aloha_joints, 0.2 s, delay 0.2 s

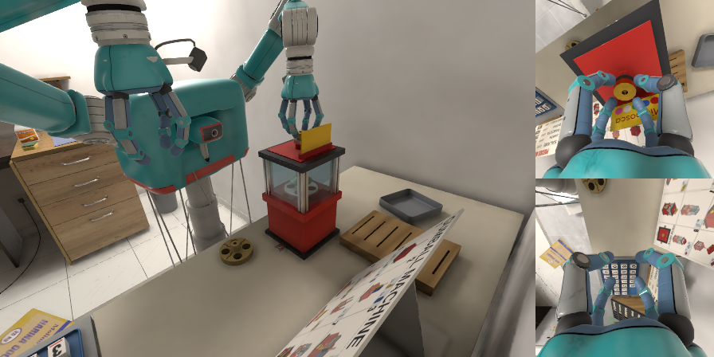R joints 112 76 -83 94 -62 104 -80, 433 -326 382, -1 0 -100, 54 -84 0, 43, tips 0 -28 123, 28 0 123, 0 28 123, -28 0 123. L joints 132 29 -111 76 -40 77 154, 456 25 318, 0 0 -100, -14 99 0, 38, tips 0 26 123, 26 0 123, 0 -26 123, -25 0 123. Torso joints 490. Base. Camera 760 -479 484, -57 69 -45, 79 61 -7
[2.296, 0.510, -1.937, 1.328, -0.692, 1.335, 2.684, 0.30, 0.000, 0.026, 0.123, 0.026, 0.000, 0.123, 0.000, -0.026, 0.123, -0.025, 0.000, 0.123, 1.953, 1.332, -1.440, 1.632, -1.090, 1.815, -1.393, 0.34, 0.000, -0.028, 0.123, 0.028, 0.000, 0.123, 0.000, 0.028, 0.123, -0.028, 0.000, 0.123, 0.490, 0.000, 0.000, 0.000]

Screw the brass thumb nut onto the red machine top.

[2.304, 0.506, -1.955, 1.334, -0.677, 1.322, 2.773, 0.30, 0.000, 0.026, 0.123, 0.026, 0.000, 0.123, 0.000, -0.026, 0.123, -0.025, 0.000, 0.123, 1.954, 1.332, -1.440, 1.633, -1.090, 1.815, -1.392, 0.34, 0.000, -0.029, 0.123, 0.029, 0.000, 0.123, 0.000, 0.029, 0.123, -0.029, 0.000, 0.123, 0.490, 0.000, 0.000, 0.000]
